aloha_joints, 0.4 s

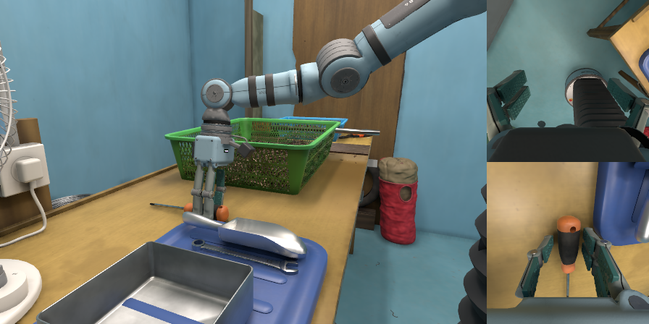R joints 35 39 40 -138 81 -164, 425 -492 25, 14 14 -98, 72 67 19, 48. L joints 65 0 45 0 -110 0, 552 212 200, 0 0 -100, 0 -100 0, 120. Torso joints 322. Camera 571 84 269, -34 -91 -24, -93 36 -1
[1.143, -0.001, 0.782, -0.001, -1.925, 0.000, 1.00, 0.616, 0.683, 0.705, -2.408, 1.408, -2.854, 0.40, 0.322]

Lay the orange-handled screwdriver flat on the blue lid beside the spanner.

[1.143, -0.001, 0.781, -0.001, -1.924, 0.000, 1.00, 0.616, 0.682, 0.710, -2.411, 1.409, -2.851, 0.07, 0.322]
